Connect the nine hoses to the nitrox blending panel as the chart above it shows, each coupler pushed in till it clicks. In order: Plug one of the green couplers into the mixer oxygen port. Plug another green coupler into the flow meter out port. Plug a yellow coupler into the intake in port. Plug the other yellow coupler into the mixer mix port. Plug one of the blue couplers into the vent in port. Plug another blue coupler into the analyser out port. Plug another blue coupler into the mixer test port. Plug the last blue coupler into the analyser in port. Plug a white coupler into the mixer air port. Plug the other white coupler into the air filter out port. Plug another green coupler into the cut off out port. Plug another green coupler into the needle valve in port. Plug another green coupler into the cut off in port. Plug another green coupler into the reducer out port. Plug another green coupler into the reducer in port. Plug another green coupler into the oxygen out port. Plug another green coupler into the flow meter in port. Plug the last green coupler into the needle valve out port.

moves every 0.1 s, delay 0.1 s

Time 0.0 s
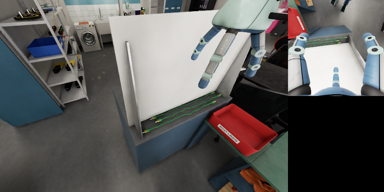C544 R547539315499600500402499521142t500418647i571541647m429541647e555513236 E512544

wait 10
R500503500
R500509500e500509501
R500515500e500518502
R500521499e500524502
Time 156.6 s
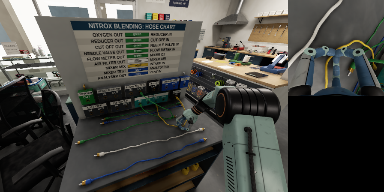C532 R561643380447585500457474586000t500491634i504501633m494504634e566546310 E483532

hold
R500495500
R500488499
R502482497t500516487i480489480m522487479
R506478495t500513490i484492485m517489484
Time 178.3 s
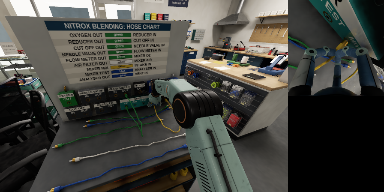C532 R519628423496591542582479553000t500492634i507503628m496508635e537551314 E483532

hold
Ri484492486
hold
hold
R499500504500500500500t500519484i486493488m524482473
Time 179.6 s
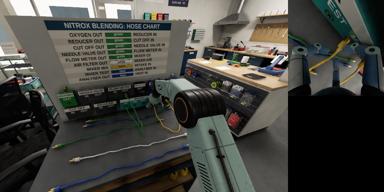C532 R520628420496590542582479553039t500473632i525515633m477513632e537549312 E483532

R503489490i497498499
R504483488i496497499
R504479487
R503478487i498499500
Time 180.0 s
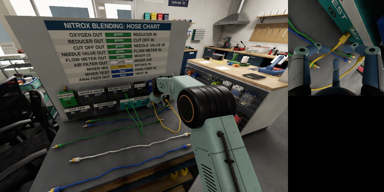C532 R521622416496590543582478553037t500474632i524514633m477513632e538544307 E483532

R501478487
R496474482499498500500
R490473475500495500500
R481481466500492500500
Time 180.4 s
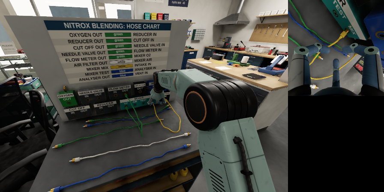C532 R520610407495590543580478555036t500474632i522513633m477513632e539535297 E483532

R472490460500489500500
R467498460500486500500
R465502460500484500500
R466504460500483501500
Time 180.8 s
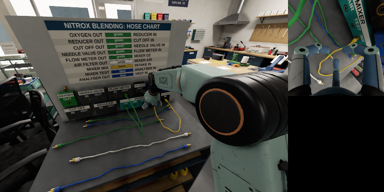C532 R508608392488590542570477568036t500474632i522513633m477513632e539528287 E483532

R466504460501481501500
R466504461501480501500
R466504460500479501500
R465504460500478501500
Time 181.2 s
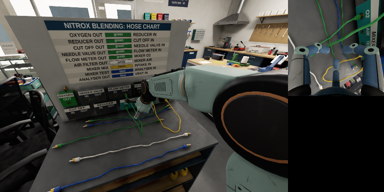C532 R491610372475589538545476586036t500474632i522513633m477513632e540523275 E483532

R465504460500477502500
R466504461500477502500
R466504461500477502500
R465504461500477502500
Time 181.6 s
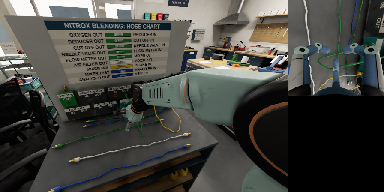C532 R476611355462588528514475596036t500474632i522513633m477513632e541521269 E483532

R465504460500476502500
R465504460499476502500
R465503461499477502500
R465504461500478502500
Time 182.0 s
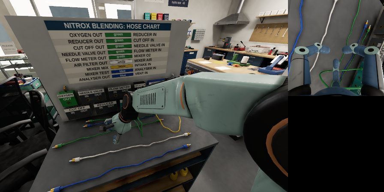C532 R461613337453587514482475595036t500474632i522513633m477513632e540520268 E483532

R465504461500479502500
R465504461499480502500
R464504461499480502500
R464505460499482502500
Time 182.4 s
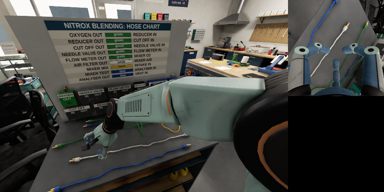C532 R448614322449586501458474587036t500474632i522513633m477513632e538521269 E483532

R464506461499483501500
R463508462499485501500
R464512466499488502500
R469518474499491502500
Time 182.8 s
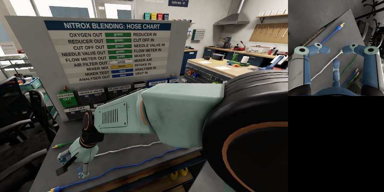C532 R430618303449585488438474574036t500474632i522513633m477513632e528524272 E483532

R477522485499495501500
R485520493
R489515496
R495508498
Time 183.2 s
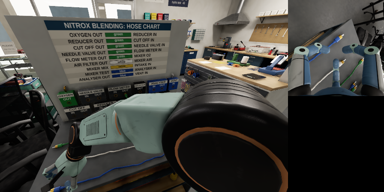C532 R423626298450585485435474571036t500474632i522513633m477513632e520528274 E483532

hold
hold
hold
R495507498500499500500
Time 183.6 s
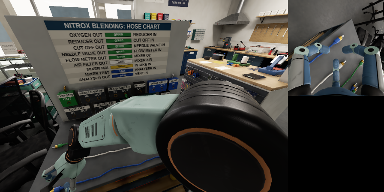C532 R423627298449585485435474571036t500474632i522513633m477513632e520528275 E483532

R489515495
R486521494500499500500
R486523494
R489522495500499501500
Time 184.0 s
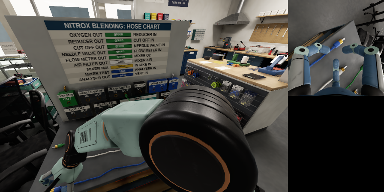C532 R417635296450585484434474570036t500474632i522513633m477513632e513532277 E483532

R492519497
R496516499
R498511500
R500506500
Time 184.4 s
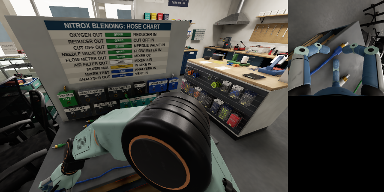C532 R415642295449585484433474570036t500474632i522513633m477513632e510534278 E483532

Rm500499501
Rt500499501m500499501
hold
Rt500503501i496497500m503497501
hold
Rt500503501i495497500m504497500
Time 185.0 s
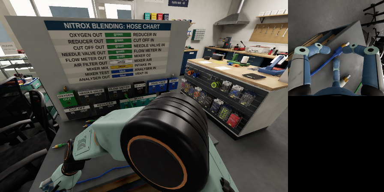C532 R415642295449585484433473570033t500476632i522512633m479513632e509535278 E483532

Rt500503501i499500500m504497500
Rt500503500m504497500
Rt500503500m504497500
Rt500504500m504497500
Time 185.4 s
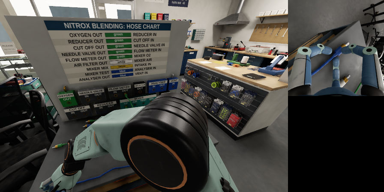C532 R415642295449585484434473570025t500481633i520512633m484509633e509535278 E483532

Rt500504500m505498500
Rt500504500m505498500
Rt500504500m500500499
Rt500504500
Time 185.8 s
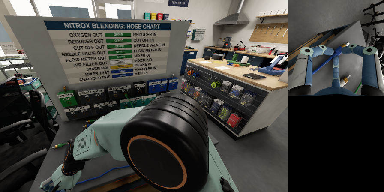C532 R415642295449584484434473570018t500486633i520512633m488507633e509535278 E483532

Rt500504500m498501499
Rt500499500i500499500m501500500
Rt500502497i495496497m505497497
hold
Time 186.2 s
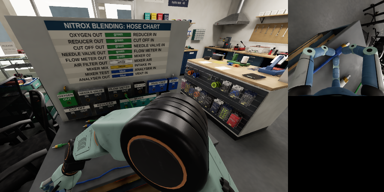C532 R415642295449584484434473570018t500488633i520513633m487508632e509535279 E483532

hold
R501499500t500502499
R504491501m504498498
R509480503
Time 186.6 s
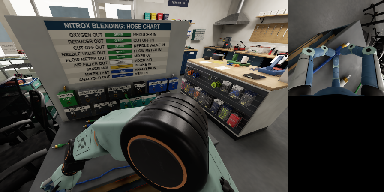C532 R415642295449585484433473570012t500489631i516509630m489506631e510534278 E483532

R516469507500501500500t500503499i498499500m504497498
R523465511500503500500t500504498i497499499m505496497
R531467518501505500500i497498499m506496496
R538474525501508500500t500505497i496498498m507495495
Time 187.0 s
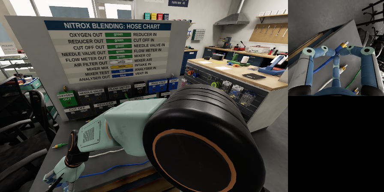C532 R423629299448584486436473572010t500489632i514508630m490507632e522527274 E483532

R542481530501510499500t500506496i496498498m508495494
R543487531501511499500i496497498m509494494
R543491532502512499500t500507496i496497498m510493493
R544492533502513499500t500508495i495497498
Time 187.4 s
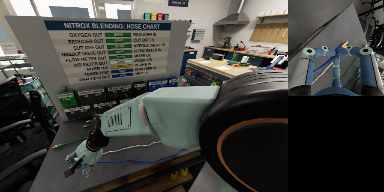C532 R441621312447584495447472580008t500490632i512507628m490507632e535522270 E483532

R543492533501513499500t500509495i495497498m511492492
R543492534502514499500t500509494i496498499m512491491
R543493533502515499500t500510494i496498499m513490490
R543493533502516498500t500510493m514489489
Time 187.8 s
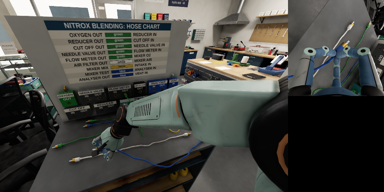C532 R460618326447585508464470588003t500491632i507504626m492508633e543519265 E483532

R544492534502516498500t500511493i496497498m514488488
R543492533502516498500t500512492i495497497m515488487
R544492534502517498500t500513491i494496496m516487486
R544492534502518498500t500513490i493496495m517487484
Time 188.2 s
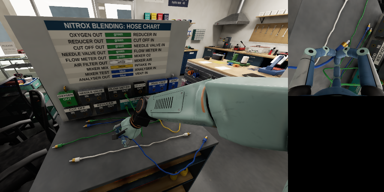C532 R479614341452585521485468594002t500492633i506504627m492508633e546518261 E483532

R542493533502518498500
R542493533502517498500t500515489i492495494m518485483
R543492534502517498500
R544492535502518497500t500515488i491494493m519485481
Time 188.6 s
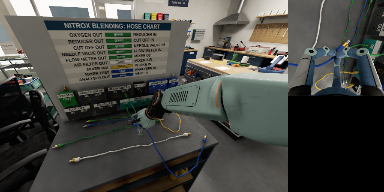C532 R495611354459585533506466594002t500492633i506504627m493509634e547518260 E483532

R543492535502518497500t500516487i490493492m520484480
R543492534501518497500
R542493534501517498500t500517486i489493490m521483478
R542493534502517498500
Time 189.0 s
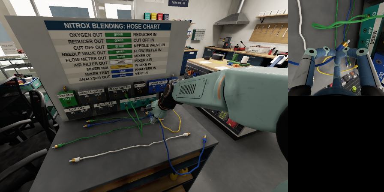C532 R517607370473586544531464588001t500493633i506504628m493509634e546519265 E483532

R543493534501516497500t500518485i488492489m522483476
R543492534501516497500
R543492535501516498500t500519484i487491488m523482475
R542492535501515498500i486491487m524481474
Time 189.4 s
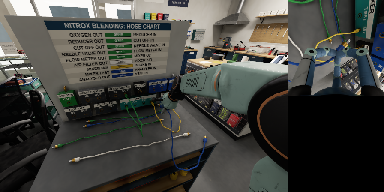C532 R533604383485586549548463580001t500493633i506504628m493509634e546521271 E483532

R543492535501514497500
R543493535501513497500
R542493536501512498500
R539494538501512498500
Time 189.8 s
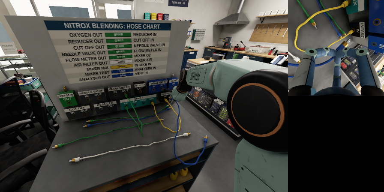C532 R554600400499586551563461567001t500493633i506504628m494509634e549527285 E483532

R533496542501511498500
R525499546501509498500
R511503543500506499500
R497506536501504499500
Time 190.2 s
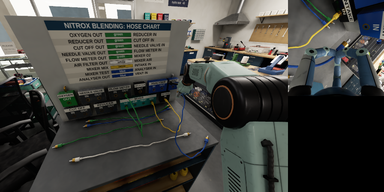C532 R568599418508586551572460557001t500493633i506504628m494509634e553538303 E483532

R492506527t500519485i487492489m522482476
R494504518t500519484i487491488m523482475
R497502509t500519485m522482476
Rt500515488i491494492m518484481
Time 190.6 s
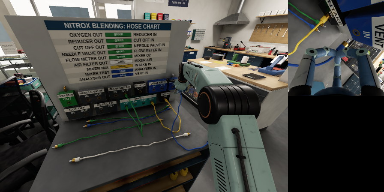C532 R565601429510585551573459555001t500493634i506504628m494509634e552545310 E483532

hold
hold
hold
hold
R500500501
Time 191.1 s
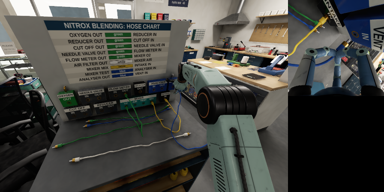C532 R565601429510585551573458555001t500493634i506504628m494509634e552545310 E483532

R499499504500499500500
R499499505500498501500
R499500505501498501500
R499499505501498500500
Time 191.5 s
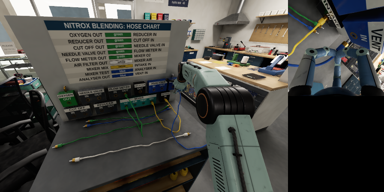C532 R565601430509585551572459556001t500493634i506504628m494509634e553546311 E483532

R498499506501498500500
R498500506
R499500505
R498499505
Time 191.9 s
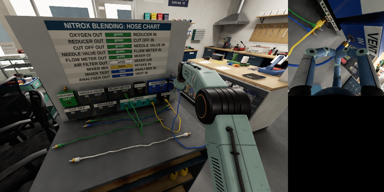C532 R564601433507585553571458557001t500493634i506504628m494509634e553549313 E483532

R498500505
R498501506
R498500506
R498500506t500516487i490493492m519483480
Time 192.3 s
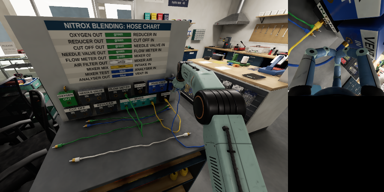C532 R563601435507585553571458557001t500493634i506504628m494509634e553551316 E483532

R498501507t500518485i488492489m521482477
R498501507t500520483i486491487m523481474
R498500508m524481473
R497501509i485491487
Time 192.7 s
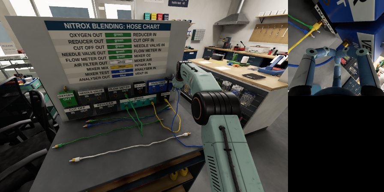C532 R563601437507585553571459557001t500493634i506504628m494509634e553554318 E483532

R496501511
R497501510
hold
hold
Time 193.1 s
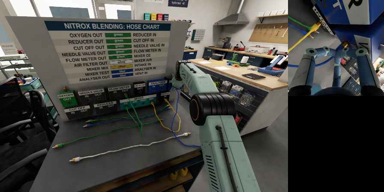C532 R562601439507585552571459557001t500492634i505504627m493509635e553557320 E483532

R499500504m525482473
R500500500500500500500t500515487i491494491m519485479
R500500499t500499496i504501500m503495491
R500500498t500485499i515507504m488503497
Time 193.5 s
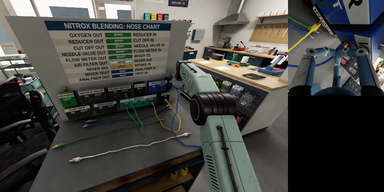C532 R563601438507585553571459557001t500492634i505504628m493509635e553555319 E483532

R501499497t500482499i517509505m485505498
R501499495t500484501i517510506m484506501
R501498495t500494500i513508503m492503501
R502497494i506503502
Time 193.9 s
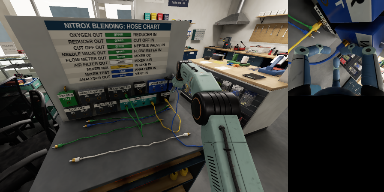C532 R563600436507585553571459557036t500474633i522513632m478513632e553552316 E483532

R502493491i499500500
R501489489i497498499
R500483487i497498499
R500480486
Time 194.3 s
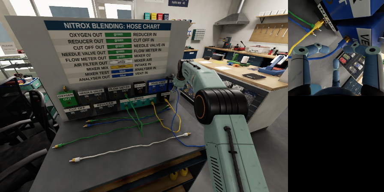C532 R564597432507585553571459557037t500474632i524514633m477513632e553547312 E483532

R500479485
R499478484
R499477477499503501500
R501478468500506501500
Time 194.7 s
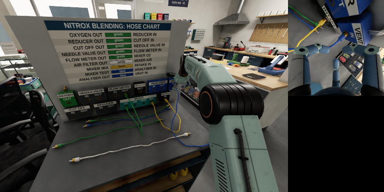C532 R563589426507585553571458557037t500474632i523513632m477513632e552542307 E483532

R505493459500511501500
R509508452500517502500
R511518451500522503500
R512521452500524503500
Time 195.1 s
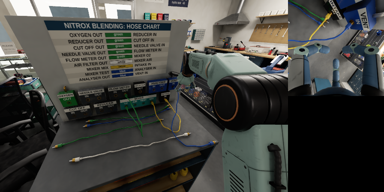C532 R566585409514585551580460544037t500474632i523513632m477513632e550529291 E483532

R511523452500526503500
R511523452501528503500
R512523452501529504500
R512522452502530504500
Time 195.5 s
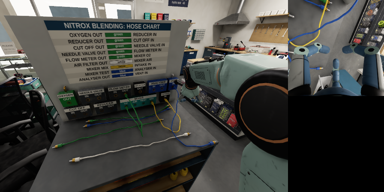C532 R572596385530585544594465505037t500474632i523513632m477513632e548521272 E483532

R511522452502530503500
R511523452502529502500
R512523453502526501500
R513523453502525501500
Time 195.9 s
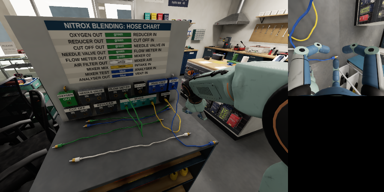C532 R577606364542585532588470464037t500474632i523513632m477513632e547518263 E483532

R514525455502523501500
R515528459502519501500
R516529475501513501500
R516529491500507500500
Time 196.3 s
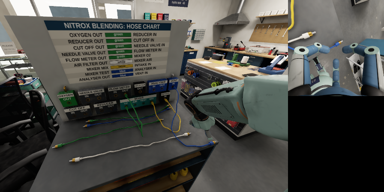C532 R582616347548585522575473440037t500474632i523513632m477513632e547518259 E483532

R514524500500503500500
R510516502500501500500
R505508502
R501503501
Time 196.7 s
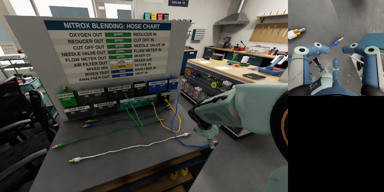C532 R589626345549585519571473435037t500474632i523513632m477513632e547519266 E483532

hold
hold
R505508499500499500500
R510517499
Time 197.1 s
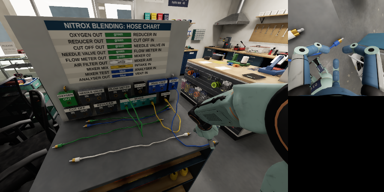C532 R589627345549585519571474435037t500474632i523513632m477513632e548519267 E483532

R513523499500498500500
R513525500500497500500
R510523500
R507520501501499500500
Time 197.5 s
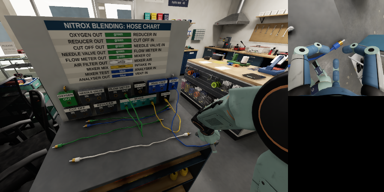C532 R594636345548585520573473437037t500474632i523513632m477513632e549521272 E483532

R504515501
R502511500
R500507500
hold
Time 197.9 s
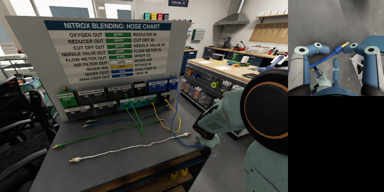C532 R595642345548585522574474437036t500475632i523513632m477513632e550523277 E483532

R501503499499500499500
R501503499
Rt500503501i496498500m504498500
hold
